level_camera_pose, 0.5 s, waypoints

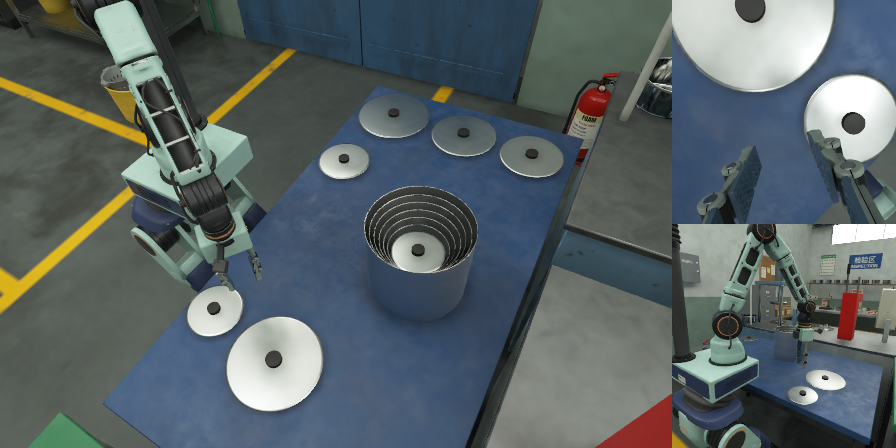R -287 841 555, 0 100 2, -92 1 -38, 51. Base. Camera 971, -7 77 64, 100 9 0
R428710389500600502408501462051 B500500500

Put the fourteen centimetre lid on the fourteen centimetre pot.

R402726385500600499402500481051
